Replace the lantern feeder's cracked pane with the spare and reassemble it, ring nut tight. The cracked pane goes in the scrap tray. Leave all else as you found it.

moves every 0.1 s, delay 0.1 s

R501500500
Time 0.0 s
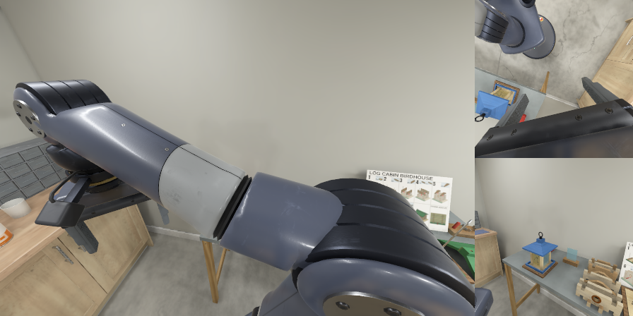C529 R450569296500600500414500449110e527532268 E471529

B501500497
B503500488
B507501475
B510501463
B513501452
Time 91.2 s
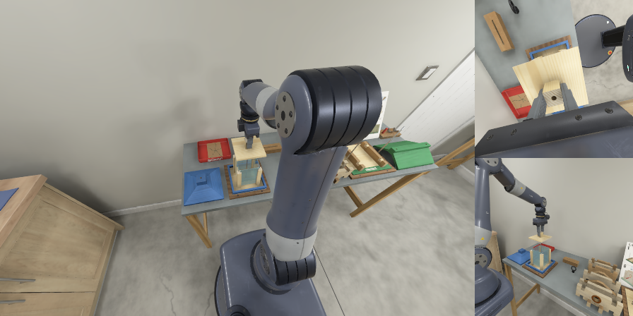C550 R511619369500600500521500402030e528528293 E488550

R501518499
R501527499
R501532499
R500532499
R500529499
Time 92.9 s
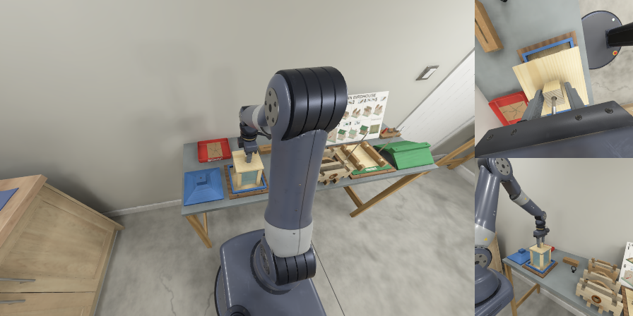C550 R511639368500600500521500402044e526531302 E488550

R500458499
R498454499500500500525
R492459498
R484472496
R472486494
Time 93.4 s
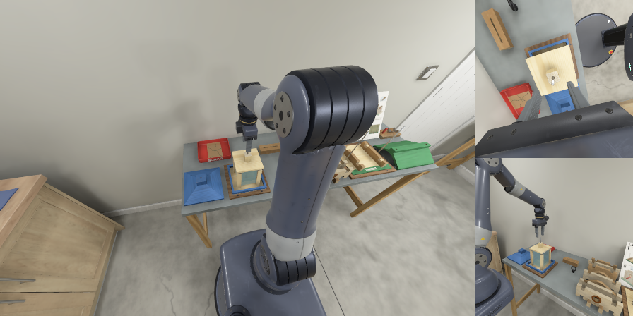C550 R507619368500600500521500402062e527528292 E488550

R461497492
R454505491
R450510490
R449514490
R449518490
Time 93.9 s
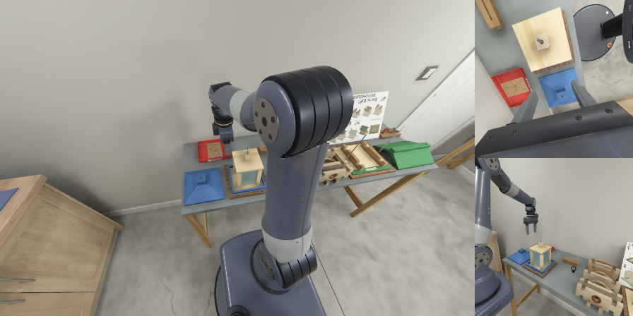C550 R483621363501600500521500402069e519529294 E488550

R452524490
R456529491
R461536492
R467542493
R476547494
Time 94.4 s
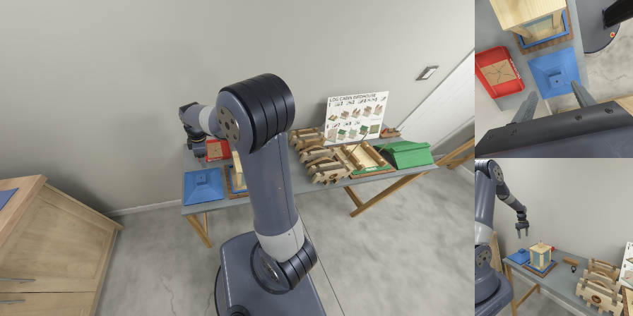C550 R459639357501600500521499402069e505536302 E488550

R483549496
R490546498
R496539499
R500527499
R501517499
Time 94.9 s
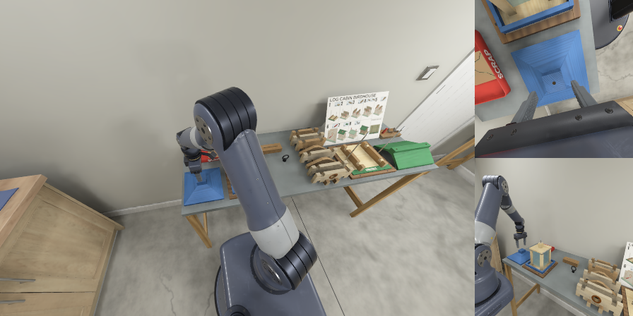C550 R454662356500600500521500402069e495545311 E488550

R501508499
R501503499
R501500499
hold
hold
hold
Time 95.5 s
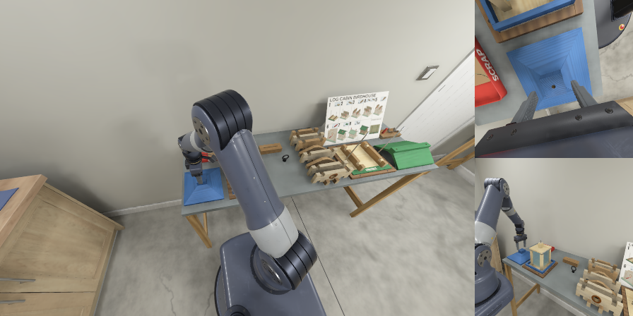C550 R454664356500600500521500402069e494546312 E488550

hold
R502499500
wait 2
R502499499
hold
R501501500
R501511500
R501521499
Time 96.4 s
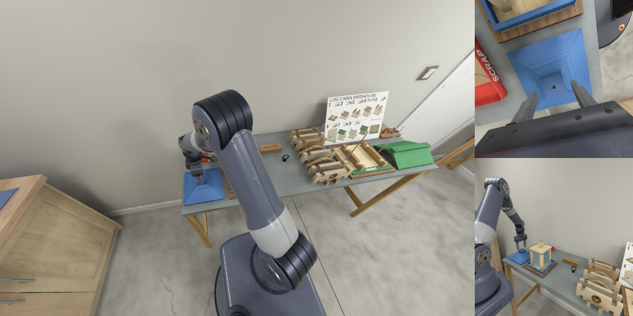C550 R454666356500600500521500402069e493547313 E488550

R501521499
R501515499
R501508499
hold
hold
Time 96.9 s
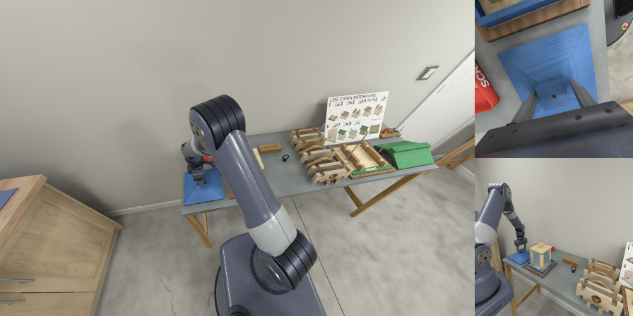C550 R454673356500600500521500402069e491551316 E488550

R501499500500500500460
R501499500500500500460
R501499499500500500460
R501499499501500500460
R501499499500500501490
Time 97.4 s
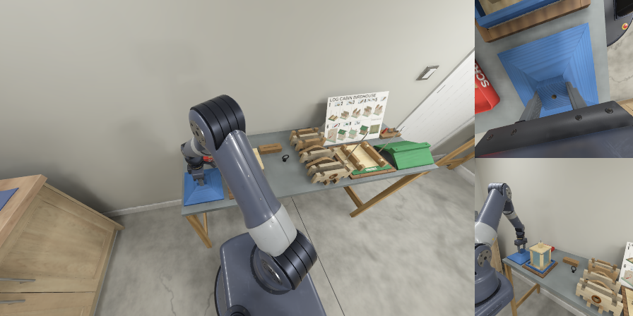C550 R454673356500600500521500402048e491551315 E488550

R501500500500500500490
R501500500501500500490
hold
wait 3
R501486500
R501472500
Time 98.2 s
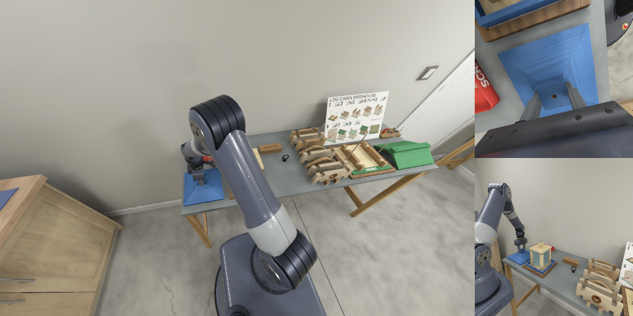C550 R454673356500600500521500402048e492549315 E488550

R501459499
R501450499
R501445500
R501446500
R501447500
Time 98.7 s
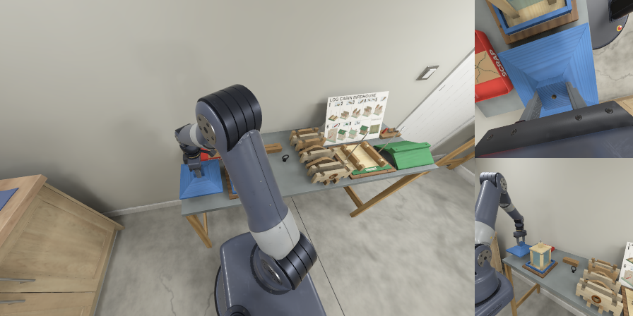C550 R454649356500600501521501402048e500539305 E488550

R501447500
R503447500
R507447500
R515451502
R523454504
